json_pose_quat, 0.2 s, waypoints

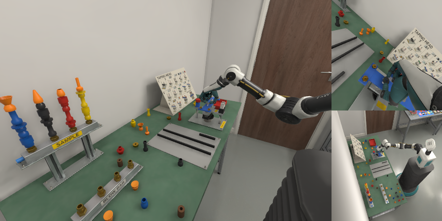R 526 -440 142, 0 1 -100, 100 9 0, 9, tips 17 30 107, 18 64 108, 6 44 68, -10 41 60, -22 40 54. Base. Camera 295 390 510, 48 -75 -44, -84 -54 -1
{"arm": {"position": [0.526, -0.440, 0.142], "rotation": [0.003, -0.675, -0.738, -0.004], "gripper": 0.009, "thumb": [0.017, 0.030, 0.107], "index": [0.018, 0.064, 0.108], "middle": [0.006, 0.044, 0.068], "ring": [-0.010, 0.041, 0.060], "little": [-0.022, 0.040, 0.054]}, "base": [0.000, 0.000, 0.000]}

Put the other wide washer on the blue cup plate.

{"arm": {"position": [0.525, -0.440, 0.140], "gripper": 0.005, "thumb": [0.017, 0.033, 0.106], "index": [0.018, 0.061, 0.107], "middle": [0.006, 0.044, 0.067], "little": [-0.021, 0.040, 0.055]}}
